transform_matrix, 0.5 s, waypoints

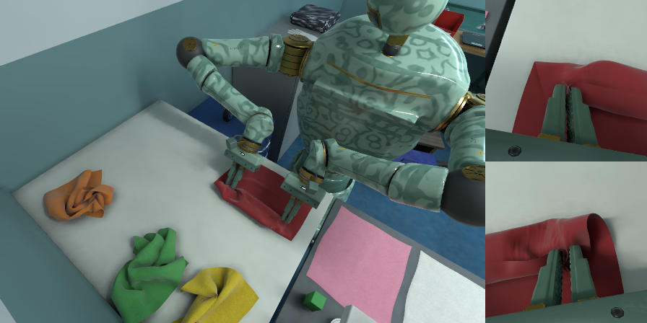R 476 -217 805, 65 -1 -76, -2 -100 0, 10. L 476 -16 808, 65 -1 -76, -1 -100 0, 4. Base. Camera 773 7 1405, -51 -32 -79, -57 82 4
right matrix: 0.757 -0.018 0.653 0.476 -0.016 -1.000 -0.010 -0.217 0.653 -0.003 -0.757 0.805; gripper: 0.010
left matrix: 0.757 -0.014 0.653 0.476 -0.013 -1.000 -0.007 -0.016 0.653 -0.004 -0.758 0.808; gripper: 0.004
base: 0.000 0.000 0.000

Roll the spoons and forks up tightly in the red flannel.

right matrix: 0.789 -0.018 0.614 0.474 -0.017 -1.000 -0.007 -0.233 0.614 -0.005 -0.789 0.814; gripper: 0.039
left matrix: 0.791 -0.016 0.611 0.475 -0.016 -1.000 -0.005 -0.001 0.611 -0.006 -0.791 0.817; gripper: 0.039
